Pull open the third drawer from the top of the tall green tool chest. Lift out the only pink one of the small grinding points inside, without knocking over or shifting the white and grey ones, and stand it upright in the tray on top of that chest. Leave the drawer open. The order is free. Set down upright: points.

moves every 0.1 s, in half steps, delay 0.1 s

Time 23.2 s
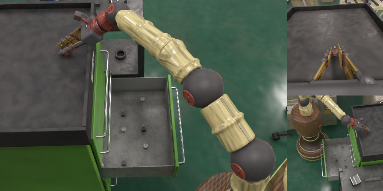C558 R427744453422563497496500600023e543687372

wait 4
R502496496
hold
hold
hold
R502498496
R502502496
R500506496
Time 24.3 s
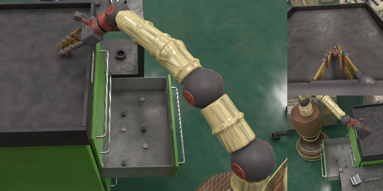C558 R427744453422563497496500600023e544687372

R500496496
hold
R500496498
hold
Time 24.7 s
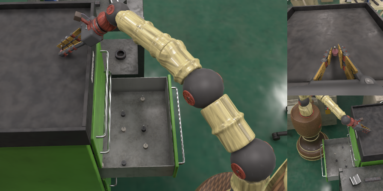C558 R427744453422563497496500600023e543687372

hold
hold
R502496496500500500524
hold
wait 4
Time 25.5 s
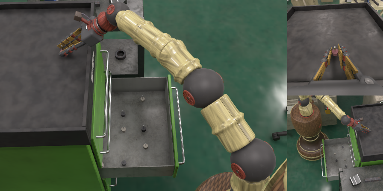C558 R427744453422563497496501600028e544687372

hold
hold
R502492496
R510480497
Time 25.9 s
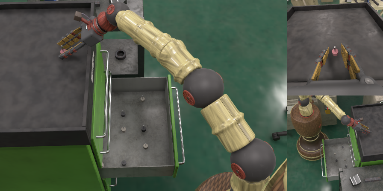C558 R427744453422563497496501600047e544687372

R518466498
R528450499
R536440498502500500500
R545436496
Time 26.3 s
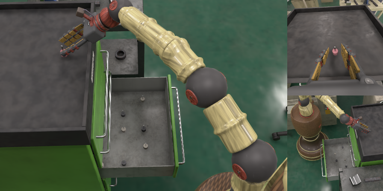C558 R432736454422563497496500600047e547683369

R547440496500500502500
R544446498
R538454500
R532462499
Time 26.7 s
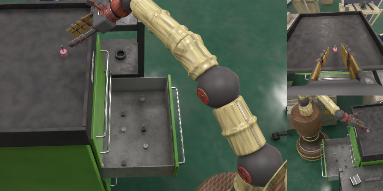C558 R441724454422562497496500600047e553678367

R526470497
R518478496
R514484497502500502500
hold
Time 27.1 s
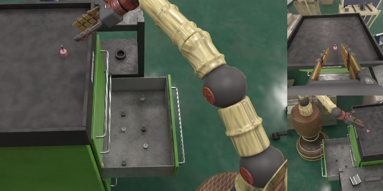C558 R446719454422562497496500600047e555676365

R502496496500500500500
hold
hold
hold
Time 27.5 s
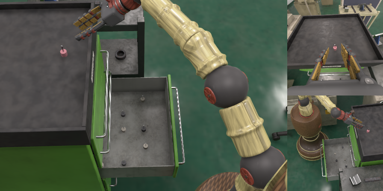C558 R447719454421562497496500600047e555676365

hold
hold
hold
hold
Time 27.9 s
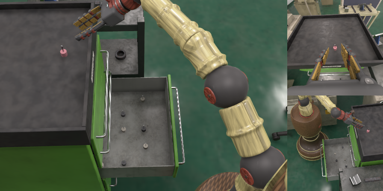C558 R447719454421562497496500600047e555676365

hold
hold
hold
hold
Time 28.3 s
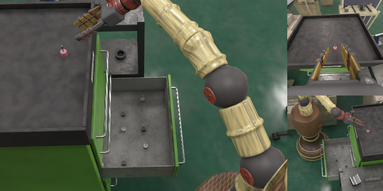C558 R447719454421562497496500600047e555676365

done
